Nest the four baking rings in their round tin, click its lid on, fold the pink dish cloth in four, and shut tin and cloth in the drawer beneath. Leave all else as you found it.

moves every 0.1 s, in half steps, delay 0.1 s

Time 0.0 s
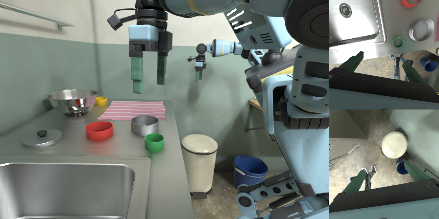C519 R562548566500600500538500593110e637494549 L492521354499600501538499593110e552482308

hold
R500494500 L500494500
R500482500e502484500 L502482500e502484500
R500466500e502468498 L502466500e504468498
R500452500500500502500e502456496 L502452500500500502500e504456500
R502444500e502452494 L500444500e504452504
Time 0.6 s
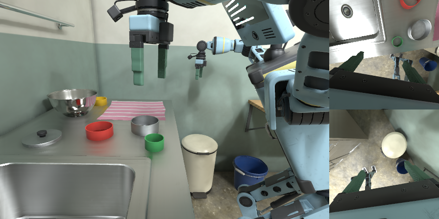C519 R562543566499600500538500593110e637490548 L493516354499600501538499593110e552479308

R502444500e502452494 L500444500e504452506
R500452500e500456496 L500454500e504454504
R500458500e500456496 L500460500500500500500e506456500
R500458500e500454494 L500458500e506454502
R500460500e500456494 L500458500e504454502
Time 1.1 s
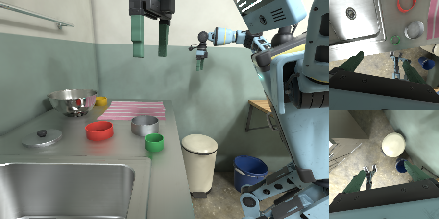C519 R562528566499600500538500593110e638477547 L493502354498600501538500593110e554466309

R500464500e498456496 L500464500e502456502
R498474500e496460496 L498474500e502458500
R498490500500500498500e494474498 L496490500500500498500e498472500
R498504500 L496504500
hold
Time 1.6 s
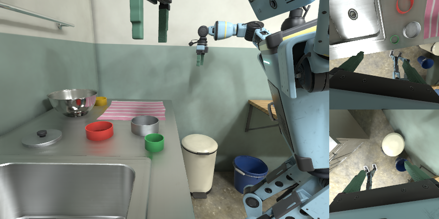C519 R562522566500600500538500593110e637467546 L493495354500600501538499593110e554455309

hold
R502496500
hold
hold
L500498498
L500498492502500502500
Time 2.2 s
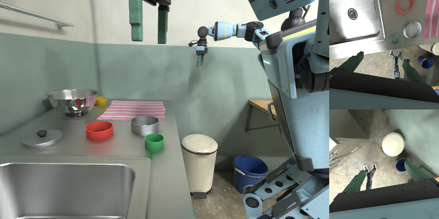C519 R562522566500600500538500593110e636467546 L492496354500600501538499593110e554455309

L501500486
L501500480502500504500e513504485
R500498500 L501500474504500504500e517506481
L501502470506500504500e517510475
L501506468506500506500e519514471
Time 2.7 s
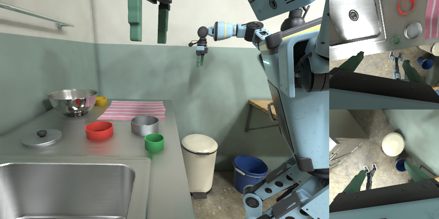C519 R562522566500600500538500593110e636467546 L492496350497600503538498593110e556457306

L502508464506500506500e521518469
L502510462508500506500e523524467
L502512464510502506500e523526465
L502516464510502508500e522530463
L502520464510504508500e522536463
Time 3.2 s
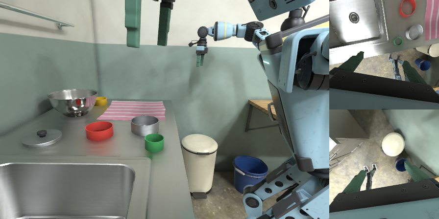C519 R562522566500600500538500593110e636467546 L493498341492599511538493592110e562462297

L503526468512506507500e521542465
L503530476512508507500e519548465
L501532482512510509500e515550467
L500536490514512509500e511554470
L498540500514514509500e507558474
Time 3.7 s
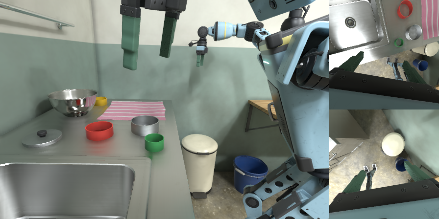C519 R562522566500600500538500593110e637467546 L493506333486596523545485588110e567474287

L495542512514516509500e499562478
L493540522516518509500e495566482
L491540532518516509500e487568489
L488542545520512505500e480570495
L484540557522508501500e466572503
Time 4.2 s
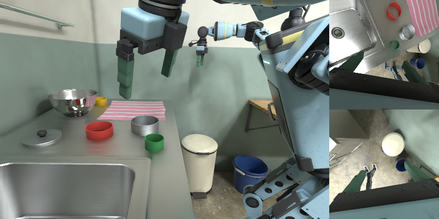C519 R562522566500600500538500593110e636467546 L492517337482590540559477577110e567492281

L483540569522504495500e459574514
L484538583524504489500e445570522
L486536591521502483500e441558533
L490532601517500479500e438552541
L499530606511500474500e432544551
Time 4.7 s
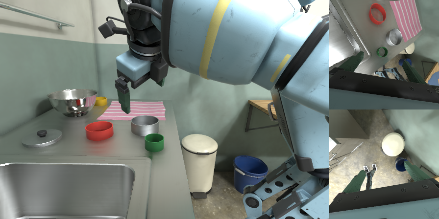C519 R562522566500600500538500593110e636467546 L488527358491580559561458567110e554511286

L505526612507502472500e429534561
L509516614501504474500e429520567
L515512613497504474500e431506571
L521508613491506476500e433494577
L525500609485506483500e439482579
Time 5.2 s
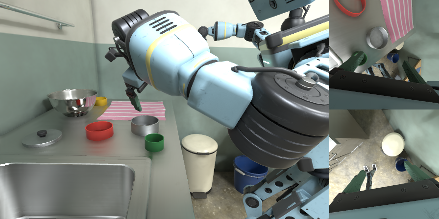C519 R562522566500600500538500593110e636467546 L490534388512578562549441564110e535519303

L528496603481504487500e445472580
L530496593480502491500e453466578
L532494583478502495500e461458574
L531494575474502497500e467452575
L529492567474500501500e473448575
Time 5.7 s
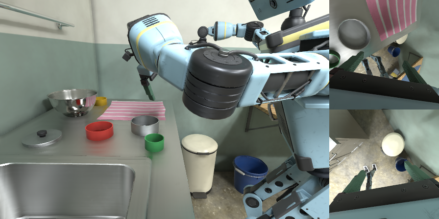C519 R562522566500600500538500593110e636467546 L498533415524585546545448573110e521510325

L524492557474498505500e483446565
L522496547474496507500e487446567
L518494539474494509500e495444558
L515492531476494511500e498446556
L511492526478494511500e502456548
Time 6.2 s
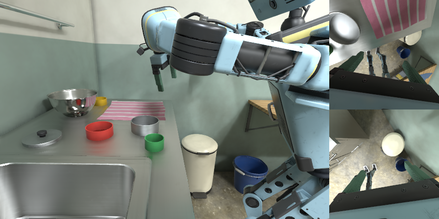C519 R562522566500600500538500593110e636467546 L505531430519595524545470584110e516495344

L509492522481492513500e506456542
L507494518483492513500e508456538
L505494514484494511500e507462534
L502496510486494511500e509470528
L500490508490494510500e509472522
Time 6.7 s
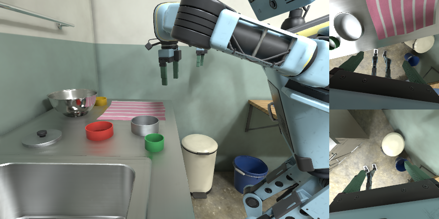C519 R562523566500600500538500593110e636467546 L508530435507600507541491591110e518484356

L502498504492496506500e505486518
L500496502494498504500
L500496500496498504500
L500498500
hold
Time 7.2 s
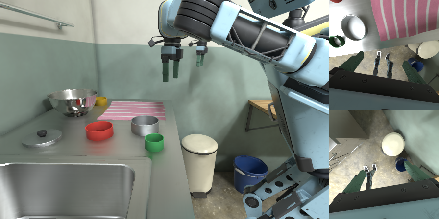C519 R562522566500600500538500593110e636467546 L508528437500600500538500593110e519479360

hold
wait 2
R502498502
R504496504
R506494508502500502500
R511492512502502504500
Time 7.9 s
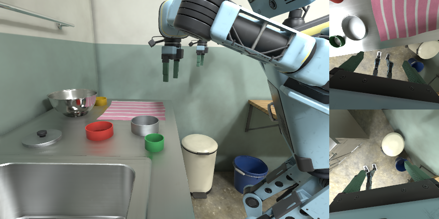C519 R562522567500600500538500593110e637467546 L508529437500600500537500593110e519479360

R515488515500502504500
R519486519500502504500e522498501
R521484521500502506500e526496501
R525482523502502506500e530500503
R527482525502502508500e532502503
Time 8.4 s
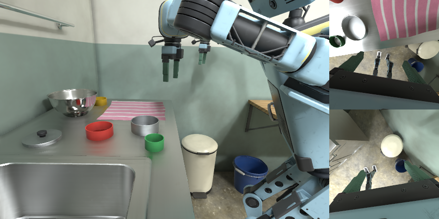C519 R567518571495600501539501592110e642467547 L508528437500600500537500593110e519479360

R531482529500502508500
R533482529500502508500
R535484529500502510500
R537484528500502510500e544512502
R537486528500502510500e542512500
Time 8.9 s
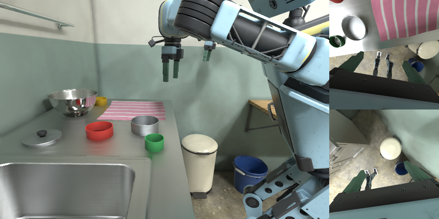C519 R575513579487599502541504591110e653470548 L508529437500600500537500593110e519479360

R537488526501502512500e544520502
R537494524499500512500e544528504
R537496524499498514500e542530504
R533500523499498514500e540534504
R529504519499496514500e534540507
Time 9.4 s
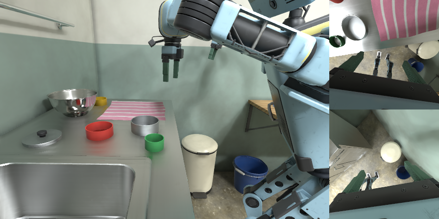C519 R586511586475597502540509591110e665476549 L508528437500600500537500593110e519479360

R525506517497496514500e530542507
R519510513497494514500e524546507
R510510510499492514500e518548507
R504514506499490514500e516552505
R496514502497488516500e510552506
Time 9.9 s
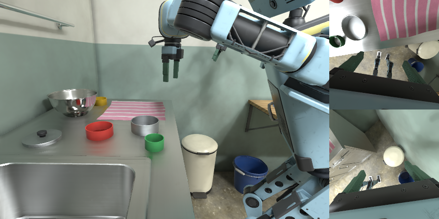C519 R592513590462592498534516593110e672489550 L508529437500600500537500593110e519479360

R488514497499486516500e498552510
R478512493499484516500e492552508
R468508489501484518500e486550511
R461508486501482516500e476550511 Le502498502
R457504480501480514500e468542511
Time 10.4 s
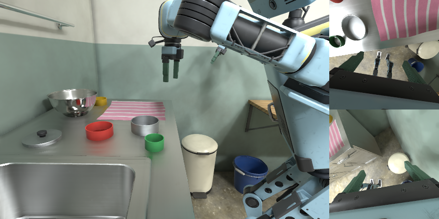C519 R588516589449585491518521596110e672503553 L508529437500600500537500593110e519480360

R455516476500482508500e466534509
R455532472498484500500e460530510
R457534470496484496500e460522508
R459538468496484492500e462514506
R462540466497486488500e462508506
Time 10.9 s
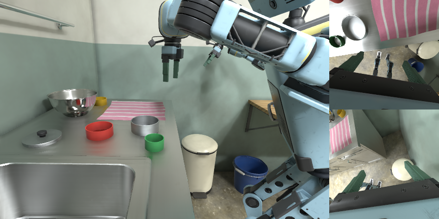C519 R576521583446582481500523597110e662512555 L508528437500600500537500593110e519479360

R462534466499486488500e460502506
R462530466499486488500e462500504
R465526467501486488500e462494504
R469520467503484488500e464492502
R471516467503484488500e462488502
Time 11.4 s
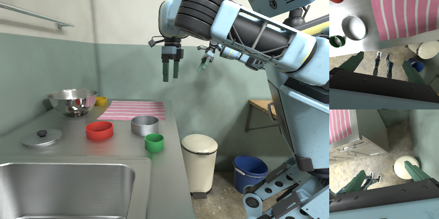C519 R565531574459587473490524596110e651513557 L508529437500600500537500593110e519479360

R471512471505486488500e464484500
R475510473507488488500e466484499
R477506475509488488500e466478499
R481506479509488488500e470480497
R483498483510490490500e472478497
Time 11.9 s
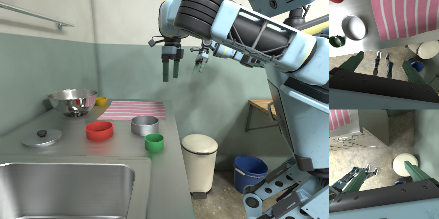C519 R558534566474593474480521596110e641508557 L508529437500600500537500593110e519479360

R487498487512492489500e476476497
R490500490511492487500e478474495
R490492492512492489500e478470495
R494492494512494489500e482472495
R496494496512494489500e484476495
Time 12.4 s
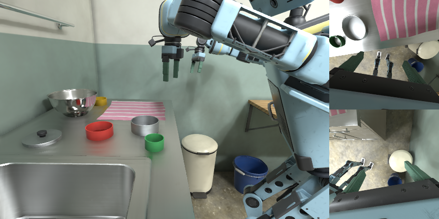C519 R554533562485597482473513595110e634501556 L508528437500600500537500593110e520479360

R496488500512496491500
R500492502510496492500e490476494
R500490502510496494500e492472496
R500490502510498494500e494478496
R502494502508498494500e492488498
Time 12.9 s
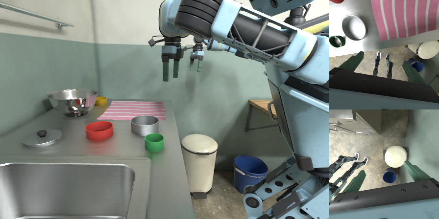C519 R553531562494599492470506595110e630494555 L508528437500600500538500593110e520479360

R500486504508498496500
R502496504506500496500e496484496 Le500500502
R502496504506500496500e500486496
R502494504e500486496
R500496502502500498500e496494498
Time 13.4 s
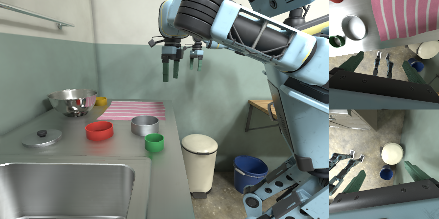C519 R554529563499600499469501595110e629490554 L508529437500600500537500593110e519479360

R500496500e496500500
R500498500502500500500e498498500
Re500500500
hold
hold
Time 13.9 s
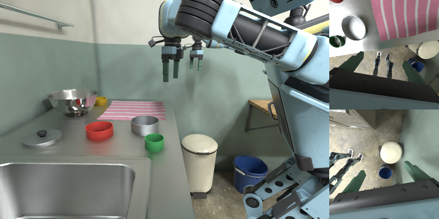C519 R554529563500600500469500595110e629489553 L508529437500600500537500593110e519479360

hold
hold
R500518500500500500460 L503516518500500500460
R500540500500500500460 L506532540500500500460
R500564502500500500460 L511548562500500500460
